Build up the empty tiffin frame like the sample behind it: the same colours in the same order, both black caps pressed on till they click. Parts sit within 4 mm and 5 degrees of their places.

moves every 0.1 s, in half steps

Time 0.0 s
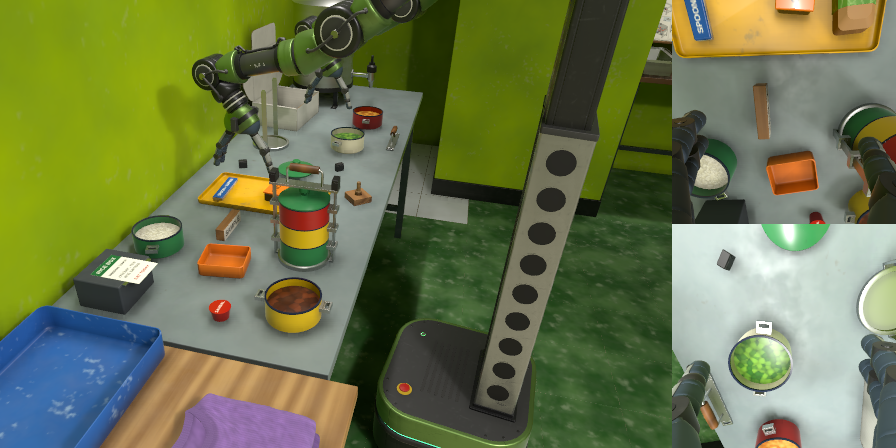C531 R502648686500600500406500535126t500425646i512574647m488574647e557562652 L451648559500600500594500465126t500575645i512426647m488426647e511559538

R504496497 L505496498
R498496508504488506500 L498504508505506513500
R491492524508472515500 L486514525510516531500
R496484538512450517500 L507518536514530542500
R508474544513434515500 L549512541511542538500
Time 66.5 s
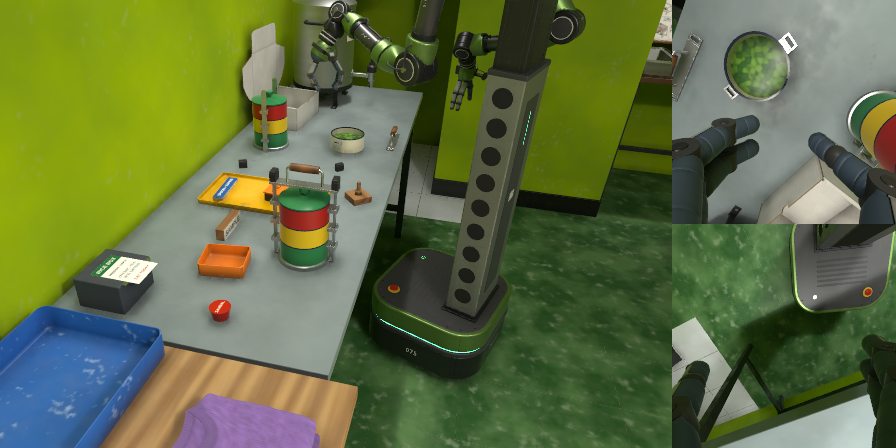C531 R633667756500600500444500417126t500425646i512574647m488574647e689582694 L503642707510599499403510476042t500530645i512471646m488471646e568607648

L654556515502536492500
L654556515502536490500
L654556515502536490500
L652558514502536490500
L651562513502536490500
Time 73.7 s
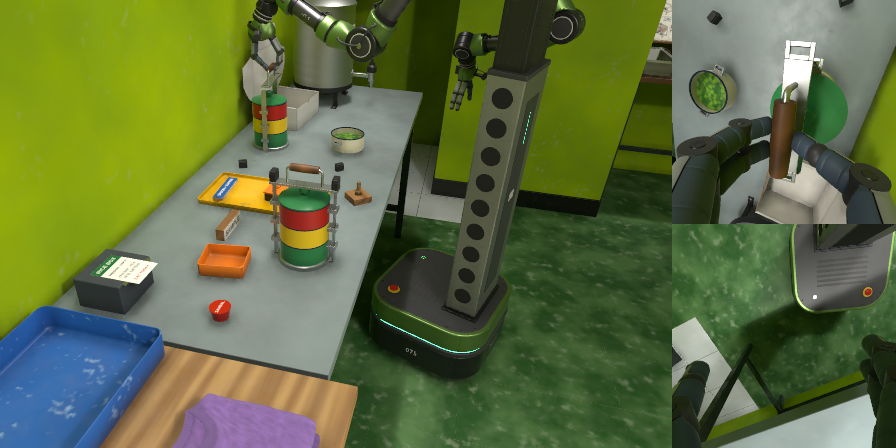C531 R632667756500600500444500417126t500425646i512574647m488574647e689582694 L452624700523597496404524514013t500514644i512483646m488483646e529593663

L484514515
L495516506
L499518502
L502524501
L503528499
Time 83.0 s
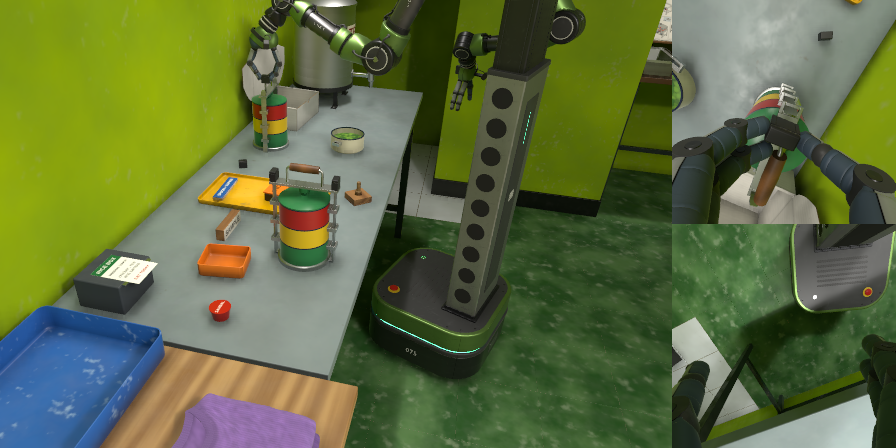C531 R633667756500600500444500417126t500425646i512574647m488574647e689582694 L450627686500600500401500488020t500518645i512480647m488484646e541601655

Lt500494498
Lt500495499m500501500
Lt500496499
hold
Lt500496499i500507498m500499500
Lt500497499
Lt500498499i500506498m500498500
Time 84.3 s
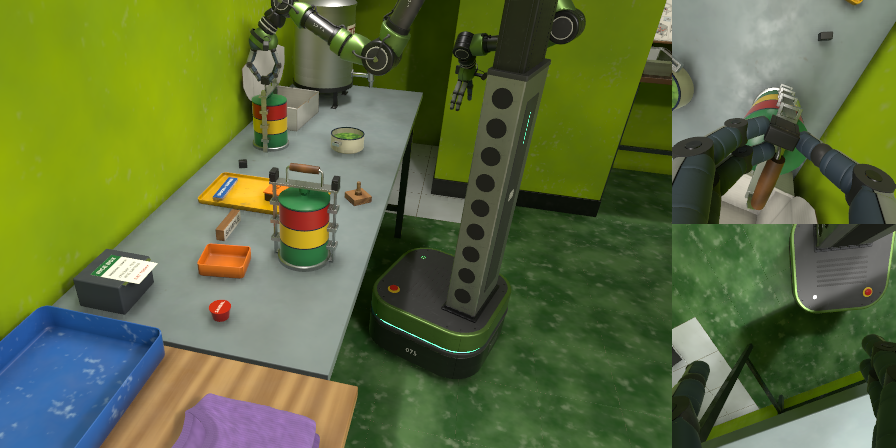C531 R632667756500600500444500417126t500425646i512574647m488574647e689582694 L449628685500600500401500487018t500518645i512480647m488486645e541601655

L488528492499496497500t500495498i500508497
L494524495t500496499i500507498m500499501
L497522496t500497499m500498501
L501524498
L503530499t500497499i500507498
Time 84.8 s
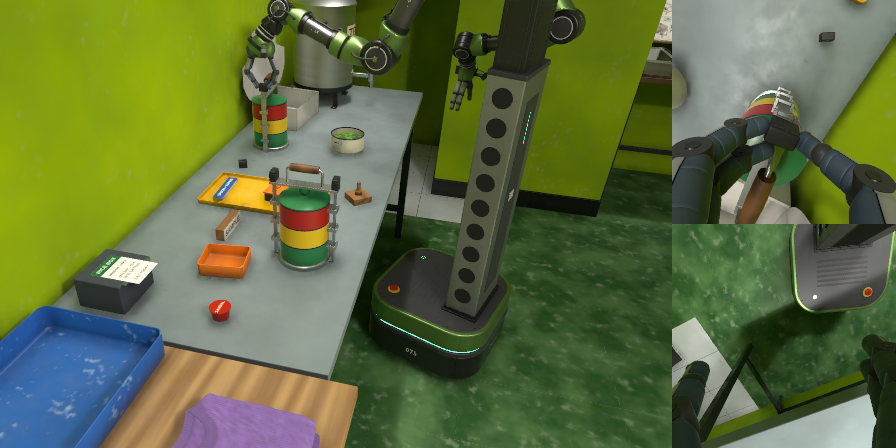C531 R632667756500600500444500417126t500425646i512574647m488574647e689582694 L448634685501600499401501486019t500518645i512480647m488485645e541600655

L503528499
hold
hold
Li500507498
hold
hold
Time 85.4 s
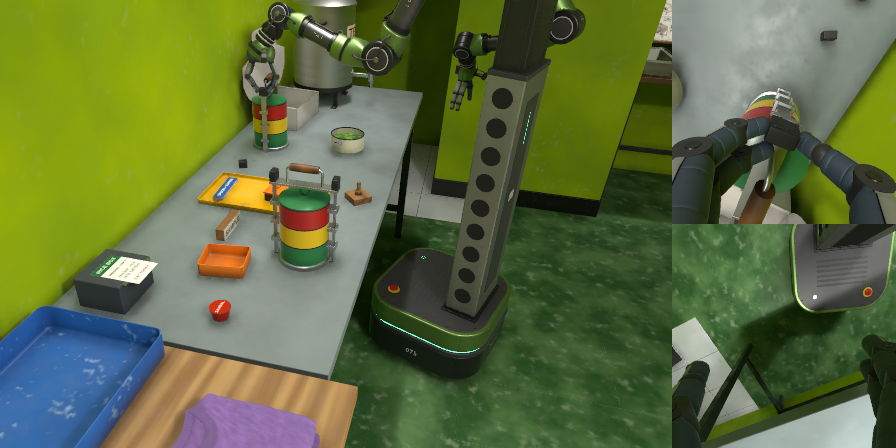C531 R632667756500600500444500417126t500425646i512574647m488574647e689582694 L448638685501600499401501486019t500518645i512480647m488485646e542601654

Lt500498500i500504499
Lt500499500i500500501
Lt500501500i500498500m500498500
Lt500503500i500497500m500497500
Lt500504499i500496499m500495500
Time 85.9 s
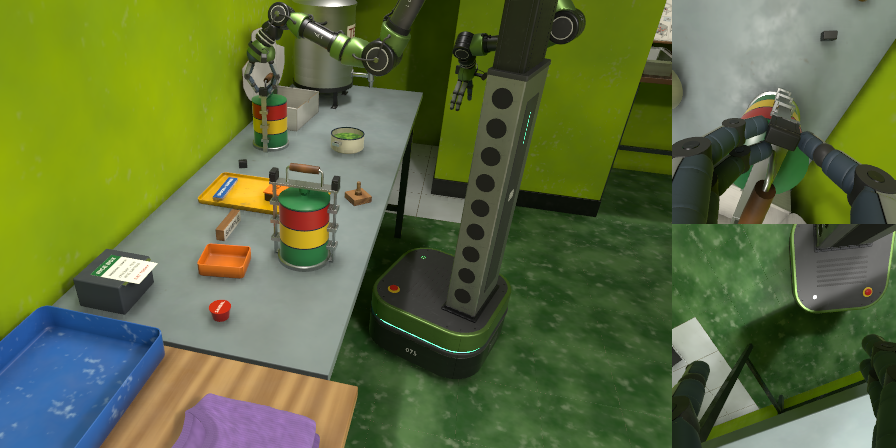C531 R632667756500600500444500417126t500425646i512574647m488574647e689582694 L448638685501600499401501486023t500521646i512477647m488483646e542601654

Lt500506500i500495500m500494501
Li500498500m500494501
hold
Lm500497500
hold
L500490500m500499500
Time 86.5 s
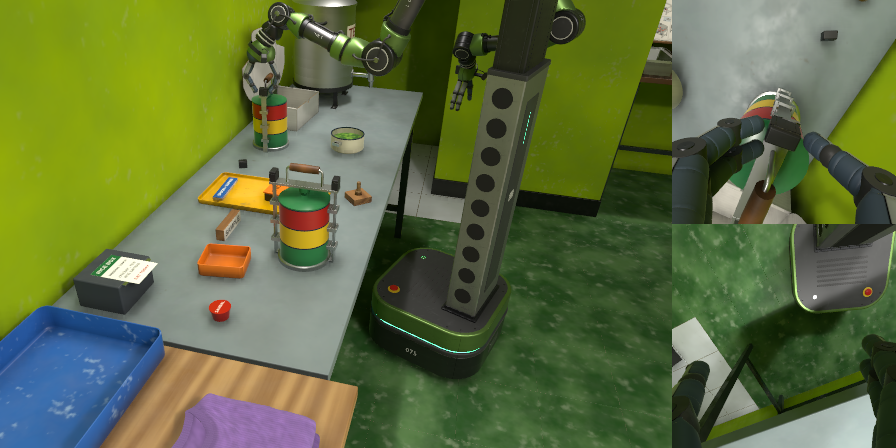C531 R632667756500600500444500417126t500425646i512574647m488574647e689582694 L448638685501600499401501486033t500526646i512475647m488476646e542601654

L500474500
L509462500
L523462498
L537472497501500503500
L546484497
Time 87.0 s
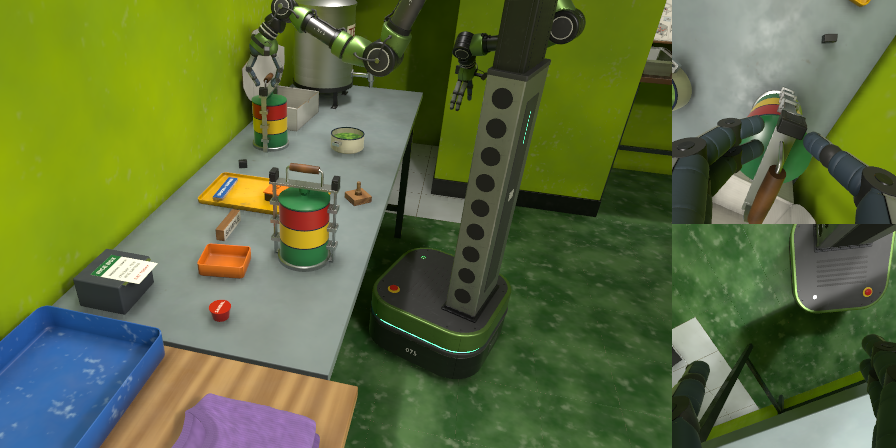C531 R632667756500600500444500417126t500425646i512574647m488574647e689582694 L450632685501600499401501486033t500526646i512475647m488475646e543601654

L540494499
L527496499
hold
hold
hold
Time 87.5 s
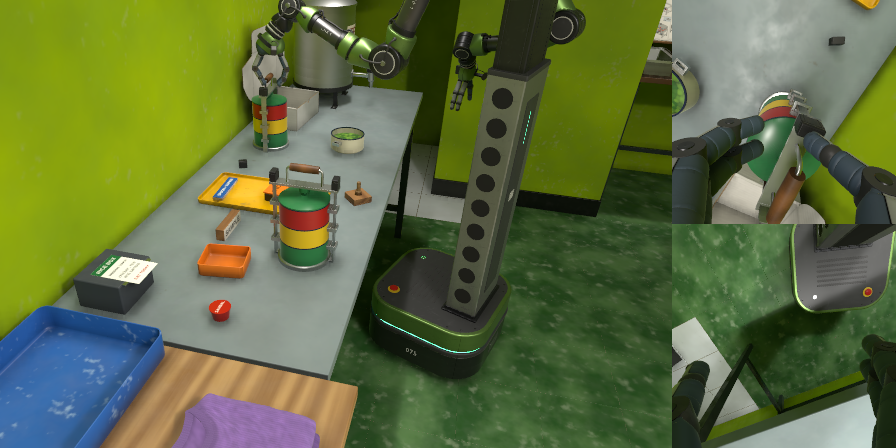C531 R632667756500600500444500417126t500425646i512574647m488574647e689582694 L455631684500600500401500486033t500526646i512475647m488475646e547603653

L502510501
L503518499
L503526499
L503526499
L503532499
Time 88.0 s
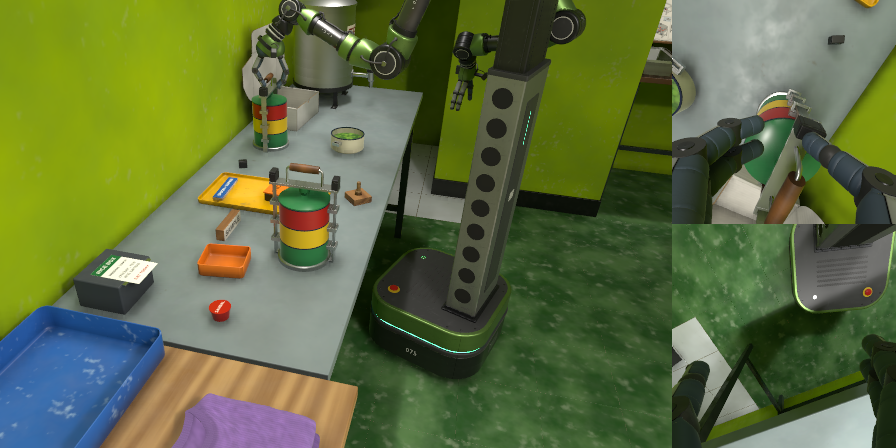C531 R633667756500600500444500417126t500425646i512574647m488574647e689582694 L455633684498600500401498486033t500525645i512475647m488475646e547603653

L504538500t500502501
hold
L504534500501500494500t500503502
L504520500
L504504500t500504503
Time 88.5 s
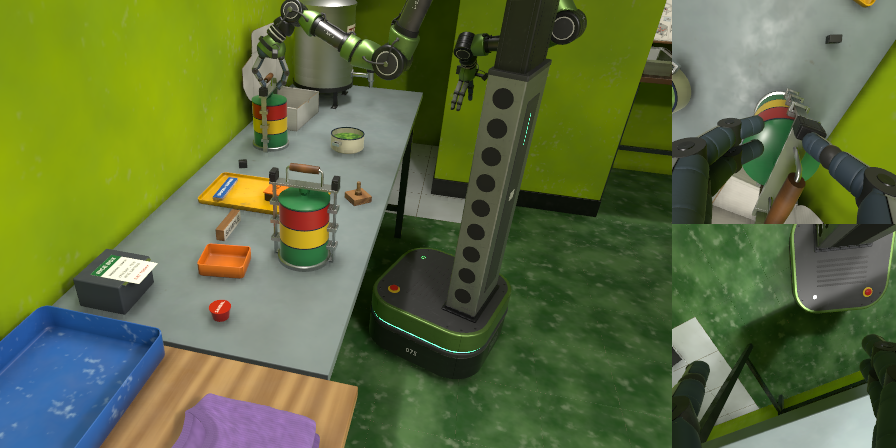C531 R633667756500600500444500417126t500425646i512574647m488574647e689582694 L455634684497600500401497485033t500525644i512475647m488475646e548603652

L503490499
L503480499
L501480498
Lt500500499
L503490499t500499499
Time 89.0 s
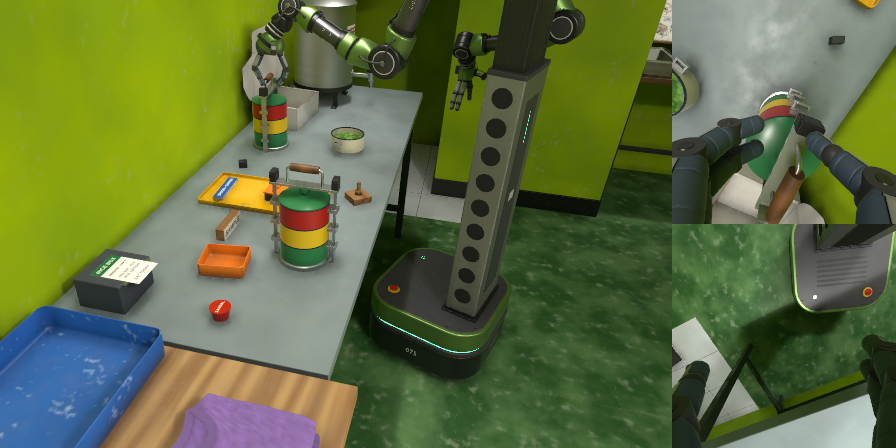C531 R632666756500600500444500417126t500425646i512574647m488574647e689582694 L455631685500600500401500486035t500528646i512475647m488475646e547603653

Lt500498499
hold
hold
L506518474504494502500t500504500i500496500m500496500
L509540447505488504500t500504500
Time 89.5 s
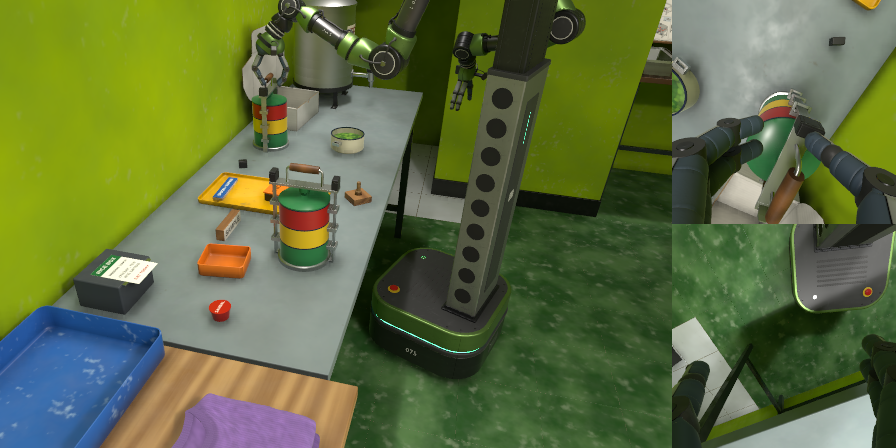C531 R632667756500600500444500417126t500425646i512574647m488574647e689582694 L455632683500600501401500484038t500528646i512473647m488474646e547603653

L510566412508478506500m500496500
L507584391512472508500
L496598381514468507500
L480606382514466507500
L453608397514466507500
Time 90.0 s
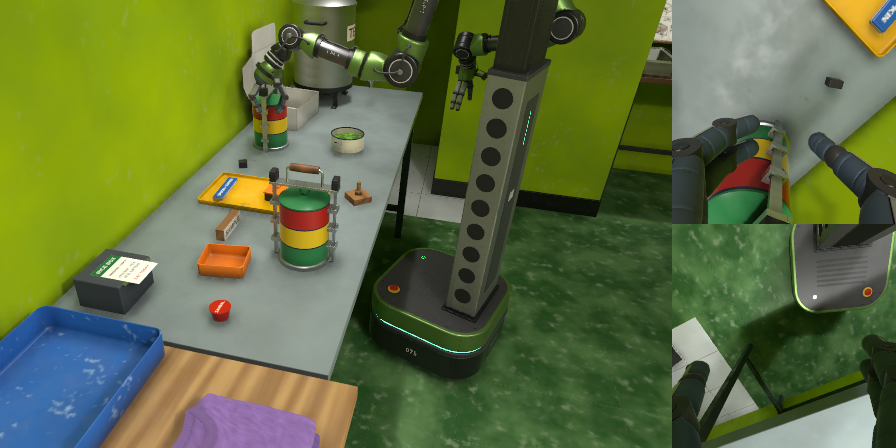C531 R633666756500600500444500417126t500425646i512574647m488574647e689582694 L454650662495599509406498465042t500530646i512471647m488471646e556606645

L428608413514466507500
L410608433515470505500
L404606451514472504500
L422598468509480504500
L446586479505486503500
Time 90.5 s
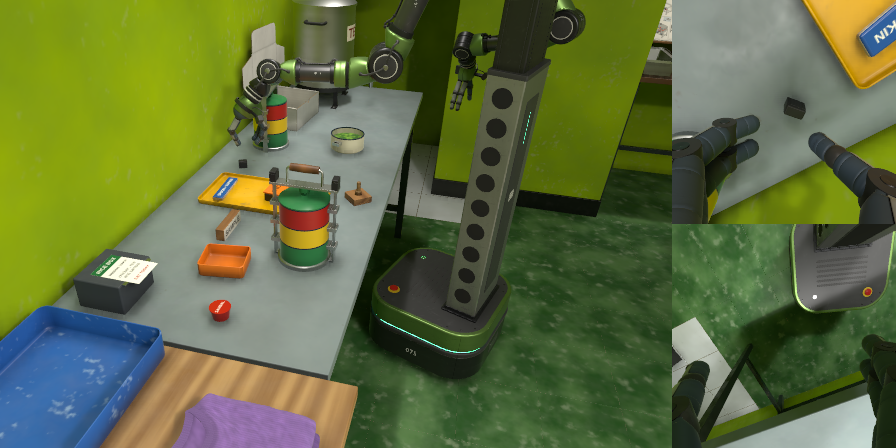C531 R632666756500600500444500417126t500425646i512574647m488574647e689582694 L437672650490598517415501447042t500530646i512471647m488471646e544603643

L474558490
hold
hold
hold
hold
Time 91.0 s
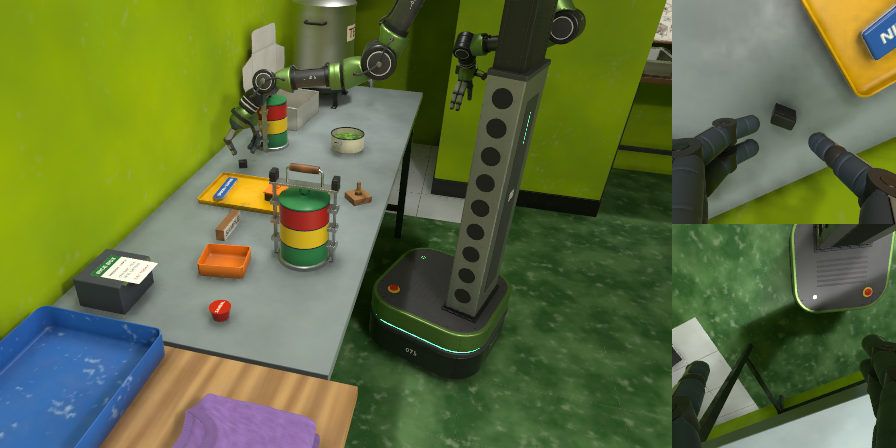C531 R633666756500600500444500417126t500425646i512574647m488574647e689582694 L434677649489598517416500445042t500530646i512471647m488471646e538601643

L500498500
L497512507
L490536517499502502500
L488554521
L492562516
L498550508502502501500
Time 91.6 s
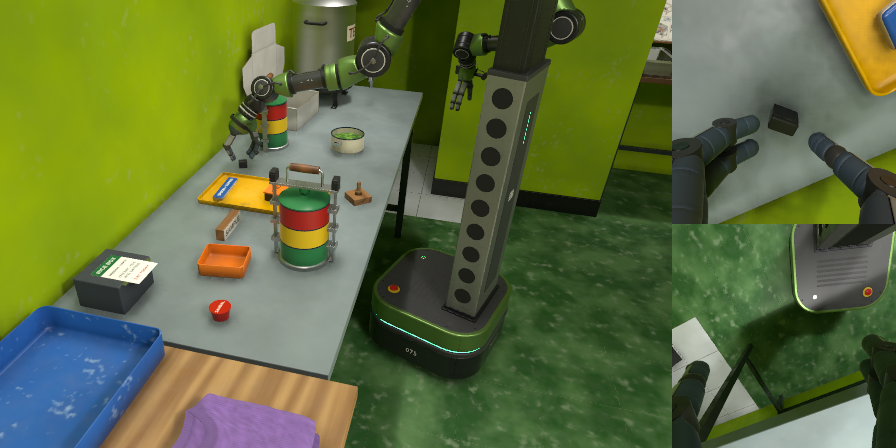C531 R632666756500600500444500417126t500425646i512574647m488574647e689582694 L433684652489598517416500446042t500530646i512471647m488471646e534598644

L501530503
L502512501
hold
hold
hold
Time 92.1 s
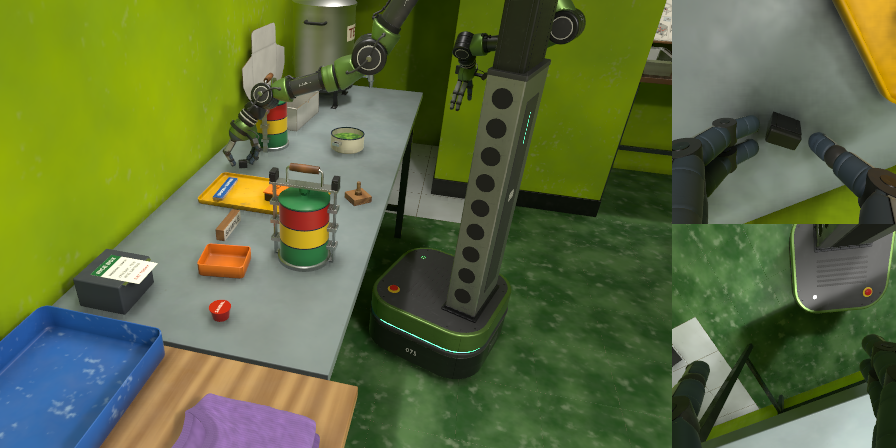C531 R632666756500600500444500417126t500425646i512574647m488574647e689582694 L433688652489598518415500447042t500530646i512471647m488471646e532597644

Lt500495500i500505500m500504500
Lt500488500i500512500m500512500
Lt500493498i500506499m500505499
Lt500497500i500503500m500502500
Lt500498500i500502500m500501500
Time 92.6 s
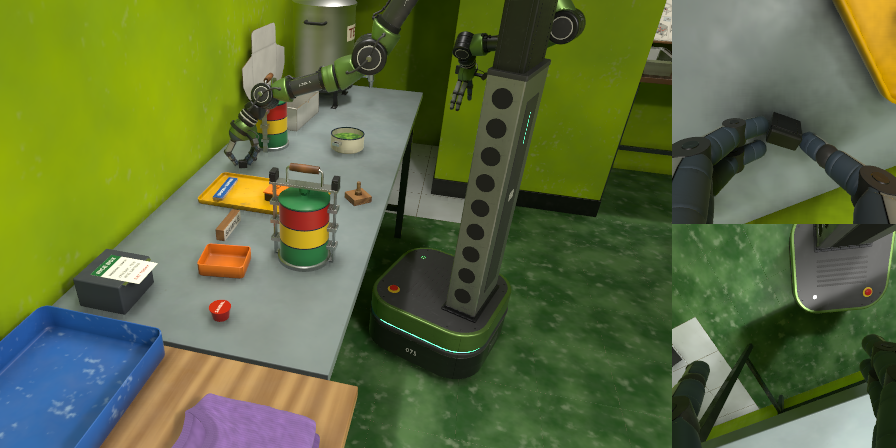C531 R632666756500600500444500417126t500425646i512574647m488574647e689582694 L433688652489598518415500447027t500522645i512478647m488477646e532597644

Lt500488496i500510497m500510498
Lt500498500i500503500m500502500
Lt500499500i500503499
Lt500493498i500509497m500503499
Lt500484494i500515495m500510497
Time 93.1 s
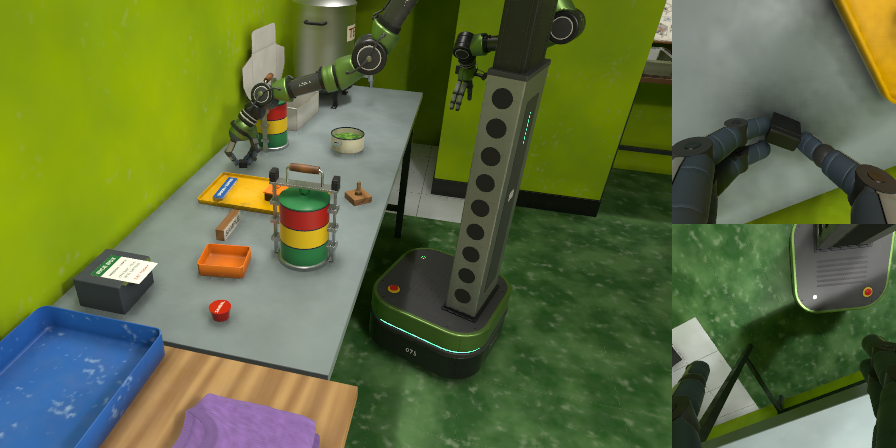C531 R632666756500600500444500417126t500425646i512574647m488574647e689582694 L433688652489598518415500447019t500518645i512480646m488483645e532597644

L502494501t500484493i500515495m500511496
L502468501t500486495i500516495
L502438501t500490497i500515496m500502500
L501398503t500493498i500515495m500499501
L501368503t500495499i500514496m500497502
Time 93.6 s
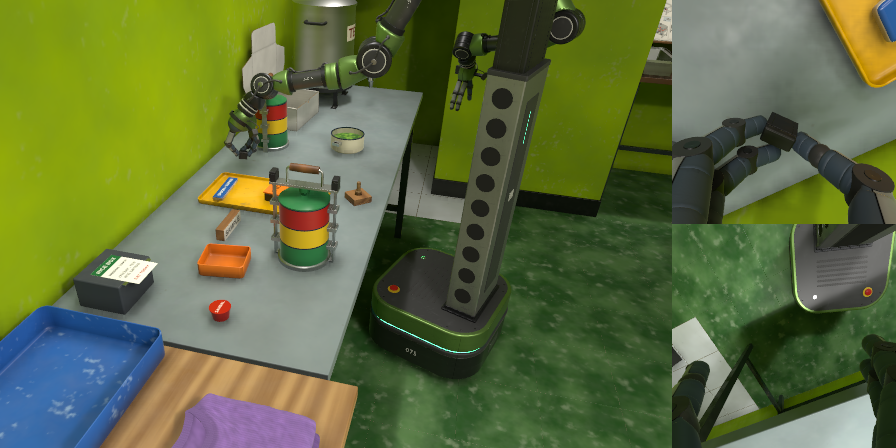C531 R632666756500600500444500417126t500425646i512574647m488574647e689582694 L432678653489598518415500447013t500515644i512478648m488491643e535599644

L505348509500502500500t500497499i500512496m500496501
L507342512t500499500i500511497m500495502
L508340521500504500500t500499500i500509497m500495501
L511342527501506498500t500499500m500496501
L513344539501508498500
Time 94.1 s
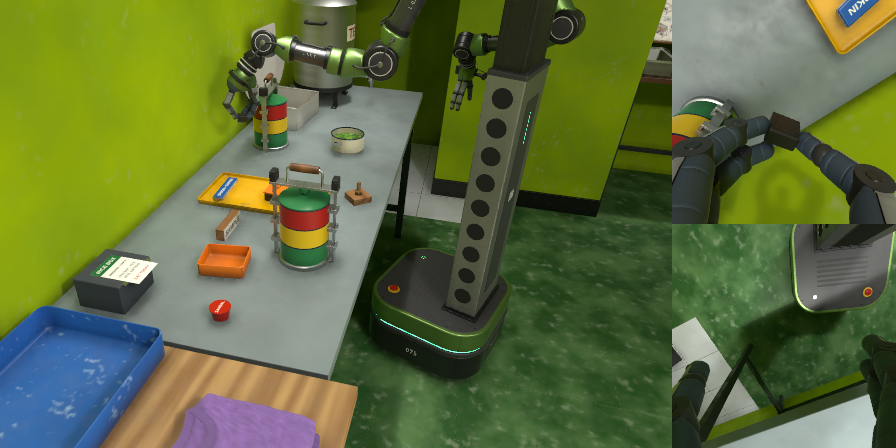C531 R632666756500600500444500417126t500425646i512574647m488574647e689582694 L433650655489598518415500448019t500518645i512479647m488485645e540601644

L517348550501510498500t500497499
L521358567500512500500t500495498i500509497m500501500
L526372585498516499500t500494498
L534394606498520499500i500510497m500502500
L538420626499524497500t500494498
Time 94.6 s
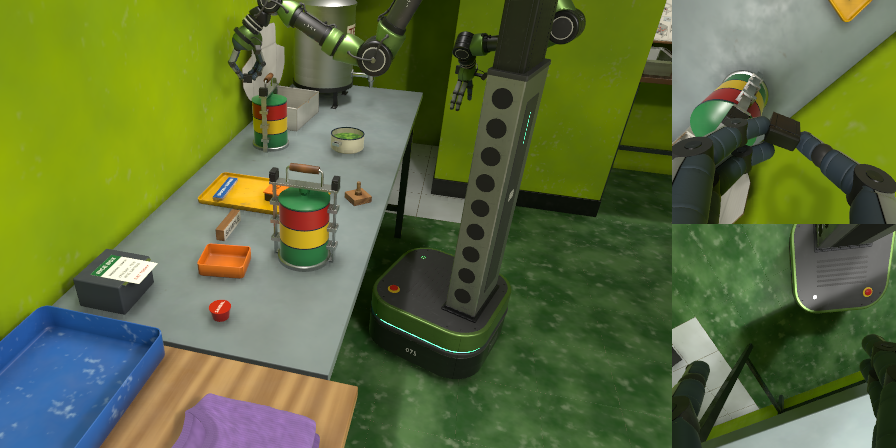C531 R632666756500600500444500417126t500425646i512574647m488574647e689582694 L438621672491598518409499458018t500518645i512480647m488485645e537599649

L543454639501526498500
L544480646501528498500
L547502650502528501500
L547514650502528501500t500495499i500509498
L546526647502528501500m500499500
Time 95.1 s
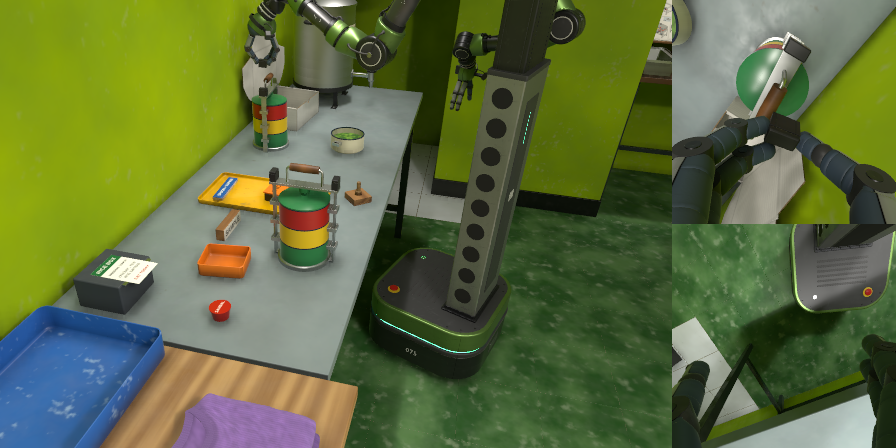C531 R632667756500600500444500417126t500425646i512574647m488574647e689582694 L446618699494598520403500474018t500518645i512480647m488486645e537598658

L543534639503528499500
L535542614503522499500t500496499i500508498
L525546583502516501500t500497499i500507498m500498500
L516536545
L510520520t500498500i500506498m500498501
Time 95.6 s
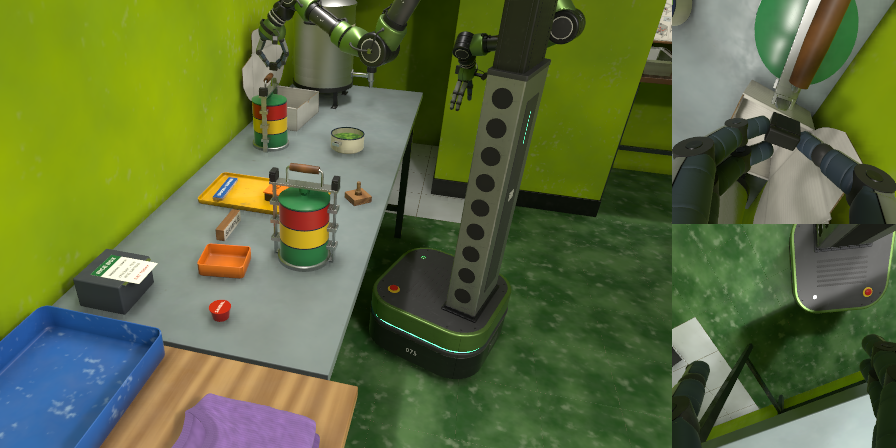C531 R632667756500600500444500417126t500425646i512574647m488574647e689582694 L453626720497598521401500488019t500518645i512480647m488484645e539598664

Lt500497499i500507497
Lt500496499i500508497m500501500
Li500507498m500501500
hold
L501506498501500498500
L501518498499498497500
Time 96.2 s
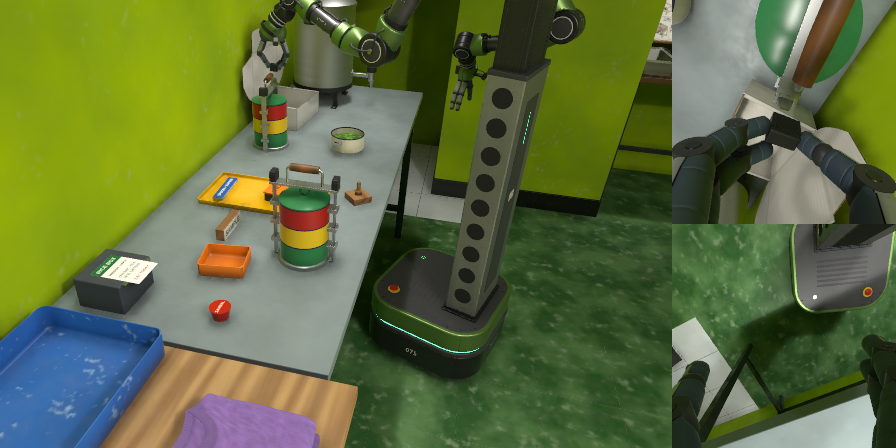C531 R632667756500600500444500417126t500425646i512574647m488574647e689582694 L453627721498598521401500488020t500519646i512480647m488484646e540598664

L501528498497496496500t500497499i500506498m500499500
L501528498
L503526499
L503522499
L503526499t500496499m500501500
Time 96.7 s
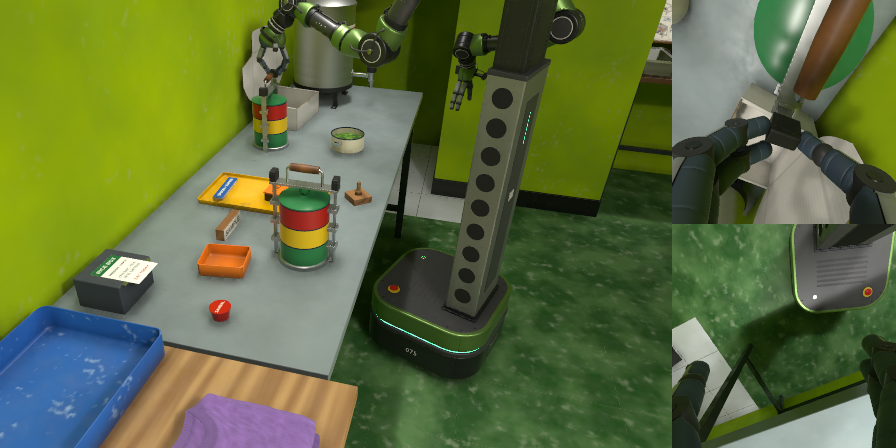C531 R632667756500600500444500417126t500425646i512574647m488574647e689582694 L453633721499598520401502487020t500519646i512480647m488483646e540598664

L503528499t500495498i500507498
L503526499
L503518499
hold
Li500508498
